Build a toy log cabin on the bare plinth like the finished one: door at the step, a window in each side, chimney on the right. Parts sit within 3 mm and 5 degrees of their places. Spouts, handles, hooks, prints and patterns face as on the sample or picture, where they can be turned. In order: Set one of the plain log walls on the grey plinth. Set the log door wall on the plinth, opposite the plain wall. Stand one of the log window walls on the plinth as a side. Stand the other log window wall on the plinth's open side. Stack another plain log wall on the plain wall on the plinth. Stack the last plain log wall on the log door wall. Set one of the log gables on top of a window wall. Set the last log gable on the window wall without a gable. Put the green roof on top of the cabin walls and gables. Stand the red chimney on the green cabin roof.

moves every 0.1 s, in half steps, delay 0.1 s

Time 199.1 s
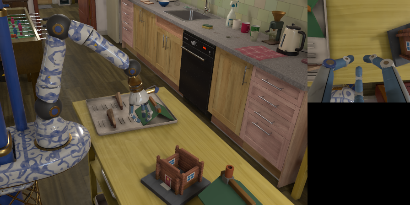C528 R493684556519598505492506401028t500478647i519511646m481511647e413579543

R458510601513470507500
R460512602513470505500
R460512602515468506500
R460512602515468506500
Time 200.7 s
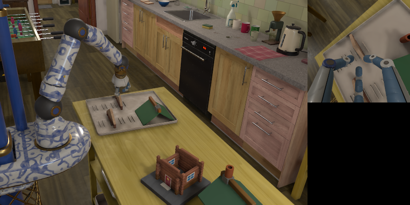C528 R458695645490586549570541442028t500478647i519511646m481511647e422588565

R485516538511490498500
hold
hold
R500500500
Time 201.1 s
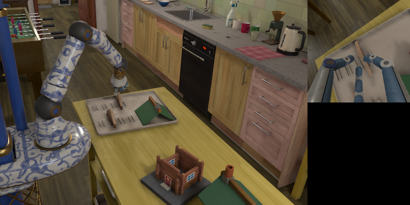C528 R455697652488584553574544448028t500478647i519511646m481511647e426591569

hold
R500508502
R501522506500502500500
R502534511
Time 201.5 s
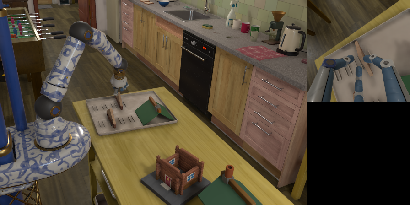C528 R455699652488584554574544448028t500478647i519511646m481511647e427591569

R502536511
R500534508
R499530506
R499522504
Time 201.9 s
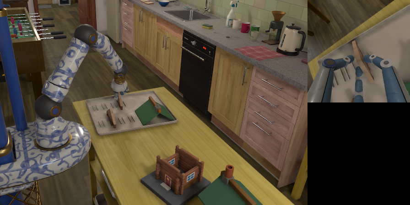C528 R455707655488584554573544448028t500478647i519511646m481511647e431595573

R500510502
hold
hold
Rt500505500i497498501m505497500
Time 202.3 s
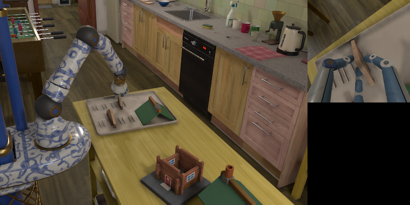C528 R455709655488584554573544448028t500478647i519511646m481511647e432597574

hold
Rt500505500i496498500
Ri497498499m503498499
Rt500504498i494497497m506497497
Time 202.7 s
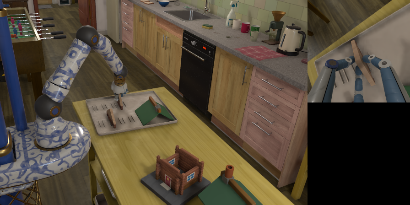C528 R455709655488584554573544448020t500483647i517509647m485509647e432597574

Ri494497497m506497497
R501490496500502500500t500504498i493496497m506497497
R504470491m504499499
R513460470500506500500
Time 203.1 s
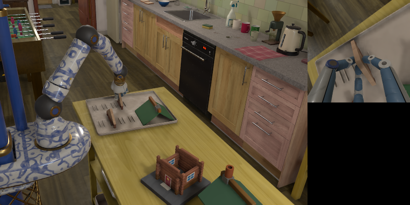C528 R455707654489584554573544447015t500485645i515509646m488506645e432596573

R530462439500512500500
R542468415500516500500i494495497m503501499
R544472407500518500500
R544474405498518500500m504501499
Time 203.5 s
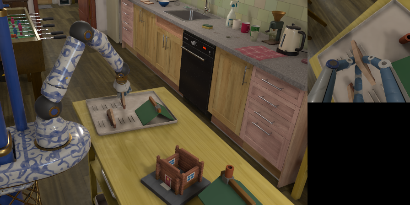C528 R462699640494583555567544441015t500486645i515509647m488506646e428590564

R546474406498518502500
R547476404500518502500
R547476404500520500500
R547476404498520500500
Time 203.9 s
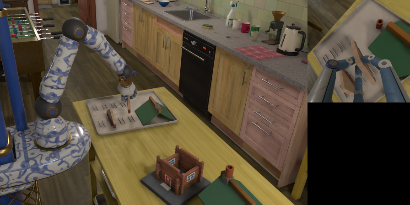C528 R473693619502583555558544432014t500486645i516509647m488506646e424584553

R546478406498518500500
R548478406500518500500
R548476406500520500500
R546478406498520502500i494497497m504499498
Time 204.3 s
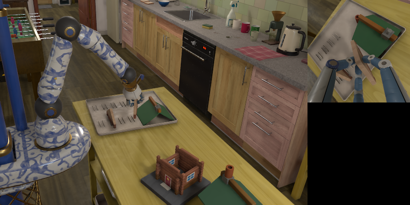C528 R483688598510583555548544424014t500486645i516509647m488506646e420581544

R546478406498518502500
R546478406498518500500
R547478404500520500500
R546478406500520500500
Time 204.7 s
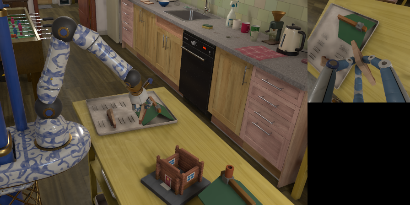C528 R494683577518584552536544418014t500486645i515509646m488505645e419580539

R548478406498518500500
R548478406498518500500
R546480406500520500500
R546480406500520500500i494495497m503501499
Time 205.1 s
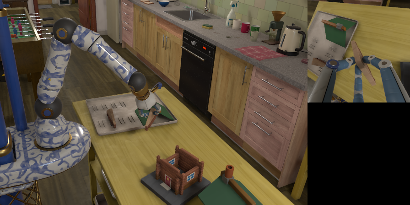C528 R504678556525584549523544413014t500486645i515509646m488505645e421580535

R548480406498520500500
R548482404498520500500
R546482406500518498500
R546484406500518498500
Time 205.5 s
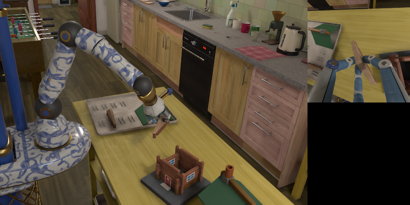C528 R515674534532584544510544411014t500486645i516509646m488505645e426582532

R548484404500520500500
R548486404500520500500
R547490404498520500500
R546492406498520498500
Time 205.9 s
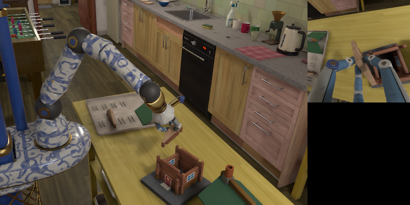C528 R525671513537584540497544410014t500486645i516509646m488505645e435587527

R548494404500520498500
R548502404500520500500
R546514408498520500500
R535524428498516498500
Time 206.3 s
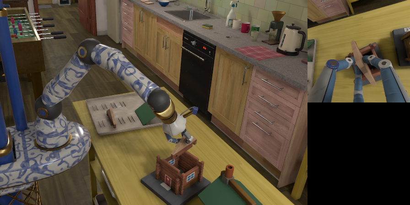C528 R536671492542584534484544412014t500486645i516509646m488505645e446594520

R523534454498510498500
R511530478498506498500
R503516495
hold
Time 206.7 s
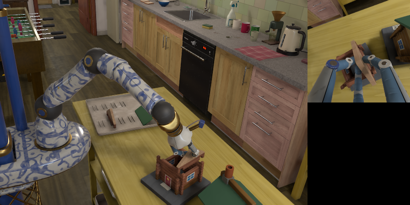C528 R540677483545584531478544413014t500486645i516509646m488505645e452601514

Rm504502499
hold
R502504500
R502516502500498500500i494496498m503499499
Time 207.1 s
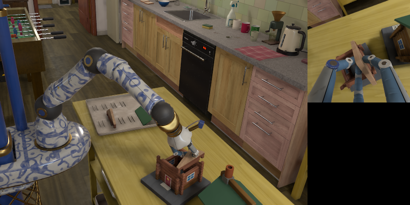C528 R540678483546584530478543413014t500486645i516509646m489506645e452601514

R502522502
R502518500
R500514500500500502500
R500512500
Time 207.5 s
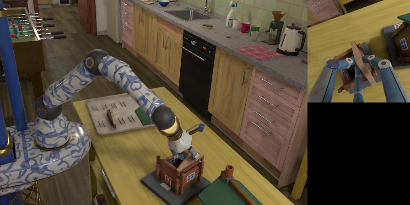C528 R540682483545584531479543412014t500486645i516509647m489505645e453602514

R500512500
R500514500i494496497
R500510500i493497497
Rm503501499
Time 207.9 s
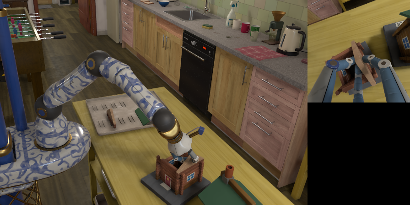C528 R541685483544584531479543412014t500486645i516509647m489505645e454603514

hold
hold
R500500500i495497498
Rt500501500i498499499m501500500
Rt500499500i501500500m499500500
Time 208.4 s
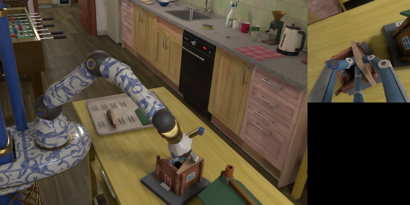C528 R541685483545584531479543412014t500486645i516509647m489505645e454603514

Rt500498500i501501500m499501500
Rt500497500i501501500m498501500
Rt500497500i502501500m498502500
Rt500496500i503501500m496502500
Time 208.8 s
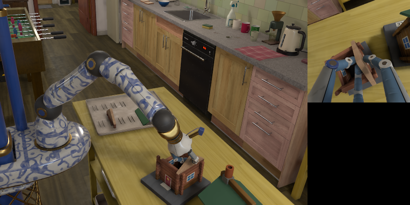C528 R541685483545584531479543412017t500484645i517510647m487505645e454603514

Rm496503500
Rt500497501i501500500m496504501
Rt500497501i500500499m497503501
R500496500m498503501
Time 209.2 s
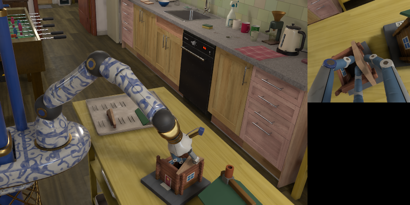C528 R541685483545584531479543412024t500481645i520511647m484508646e454603514

R500478500
R498458502500498500500m499501500
R485452519496490499500
R470460542492480500500
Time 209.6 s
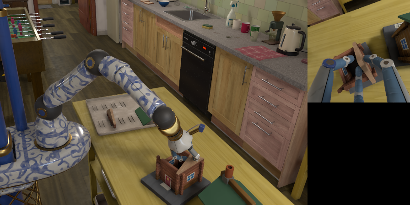C528 R540680483545584531479543412027t500478646i519511646m482511646e453602514

R458478560490470500500
R452496567490466500500
R449504570490464500500e470470534
R448508574490462500500
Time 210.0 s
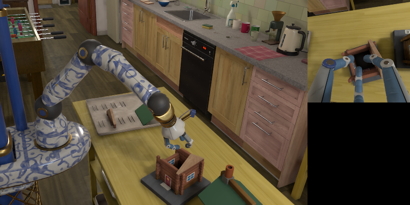C528 R532675495539586533498537407028t500478646i519511646m481511646e445594520

R448510574492462500500
R449510572492462500500
R449510572492462500500
R449512572492462498500
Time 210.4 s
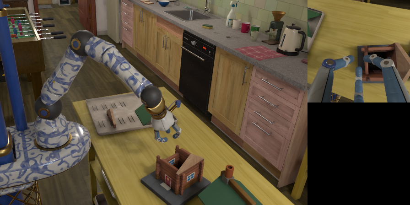C528 R520677511530588536525529408028t500478646i519511646m481511646e437588527

R449512572494460499500
R449512570496462499500
R449512570496462499500
R449512572496462499500
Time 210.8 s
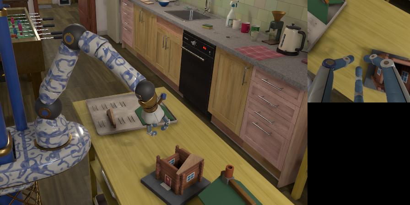C528 R509680527521590539551524417028t500478646i519511646m481511646e430584530

R449512570498462498500
R449514570498462498500
R449514572498462498500
R451514573500462498500
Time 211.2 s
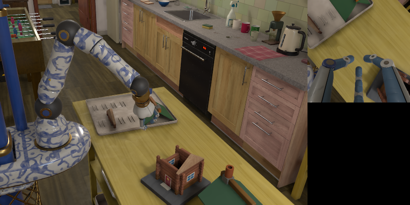C528 R497683543511590541573521435028t500478646i519511646m481511646e423581533

R449512570503462497500
R449512570503462497500
R449514572503462497500
R449516572503462497500
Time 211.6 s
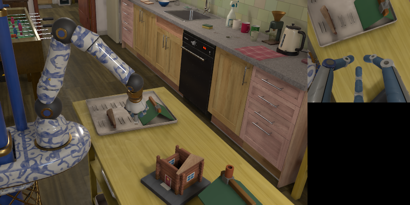C528 R485686559501590544589519459028t500478646i519511646m481511646e420580535

R449514570505462495500
R449514570505462495500
R449514570507462495500
R451514571507462495500
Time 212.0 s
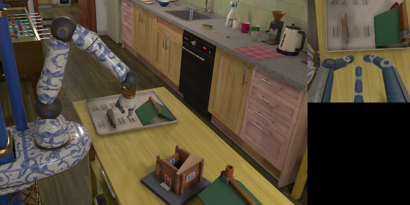C528 R474689576492589545598516487028t500478646i519511646m481511646e418580538

R449516570507464495500
R449516570509464496500
R451518569511464496500
R454518567511466496500
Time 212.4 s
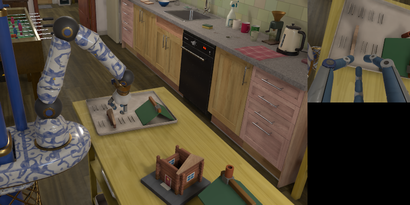C528 R462693592482587546598512516028t500478646i519511646m481511646e420580542

R463518553509474496500
R473520537507482495500
R486512517504490499500
R495504505
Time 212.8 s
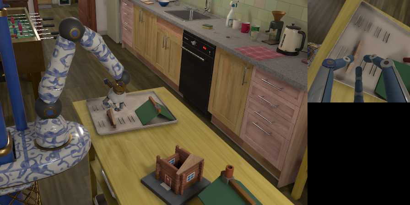C528 R454697604475585547593507537028t500478646i519511646m481511646e424582546

R500500500
hold
hold
R500512502
R497526505
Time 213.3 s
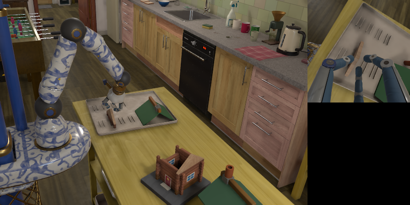C528 R453698604474584547592507538028t500478646i519511646m481511646e424583546

R496534507
R497534505
R499530504
R499526504
